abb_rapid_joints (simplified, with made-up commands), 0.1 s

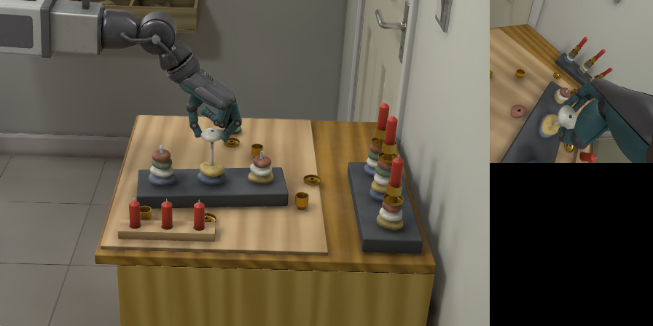R joints 5 86 67 -5 -51 6, 699 -51 952, -3 -1 -100, 99 -17 -3, 39, tips 15 17 122, 24 72 123, 6 70 123, -8 29 64, -17 31 56. Torso joints 692. Base. Camera 572 -1483 1667, 12 87 -48, 99 -12 3
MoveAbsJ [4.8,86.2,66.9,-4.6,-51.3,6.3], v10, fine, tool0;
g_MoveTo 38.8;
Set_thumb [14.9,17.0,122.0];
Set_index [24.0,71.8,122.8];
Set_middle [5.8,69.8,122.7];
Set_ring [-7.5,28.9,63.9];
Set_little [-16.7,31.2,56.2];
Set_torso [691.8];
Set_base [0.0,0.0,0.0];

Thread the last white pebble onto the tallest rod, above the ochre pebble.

MoveAbsJ [4.7,84.6,68.4,-4.8,-49.7,6.6], v80, fine, tool0;
g_MoveTo 23.8;
Set_thumb [16.4,34.7,118.0];
Set_index [22.8,62.6,121.1];
Set_middle [5.7,62.1,120.1];
Set_ring [-7.8,28.6,63.4];
Set_little [-16.3,31.0,57.5];
Set_base [-0.1,0.1,0.0];
